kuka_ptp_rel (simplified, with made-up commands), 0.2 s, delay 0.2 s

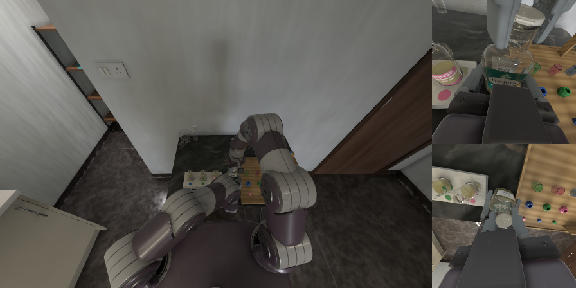R joints -5 32 33 89 0 25 -10, 450 -156 159, 0 0 -100, 25 -97 0, 34. L joints -57 72 34 69 45 -64 -4, 455 -158 64, 90 -22 -37, -24 -97 0, 79. Torso joints 764. Base. Head -6 49. Camera 19 -9 892, 66 -6 -75, -10 -100 0

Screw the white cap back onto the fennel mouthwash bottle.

R: PTP_REL {A1 0.17, A2 -0.15, A3 0.11, A4 0.25, A5 0.85, A6 -0.32, A7 22.65}
R: GRIP(0.0)
L: GRIP(69.3)
